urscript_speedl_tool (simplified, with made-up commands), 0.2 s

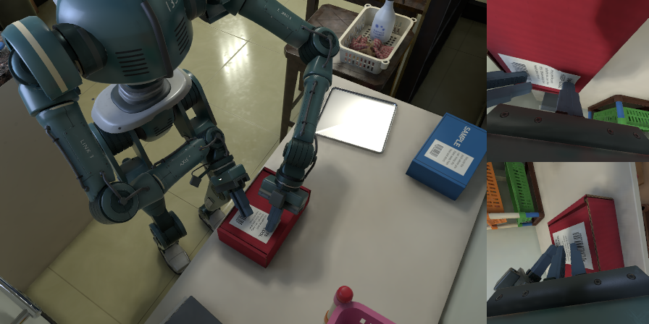R -29 925 501, 43 58 -70, -52 79 33, 11. L 34 928 459, -32 80 -50, 84 -1 -55, 0. Base. Camera 1734, -3 81 58, 100 4 0

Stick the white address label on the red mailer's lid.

right: speedl(in_tool([0.010, -0.030, -0.025, 0.00, 0.00, 0.00]), a=5)
right: rq_move(222)
left: speedl(in_tool([0.000, 0.000, 0.000, 0.00, 0.00, 0.00]), a=5)
left: rq_move(255)
set_base([0.000, 0.000, 0.00])
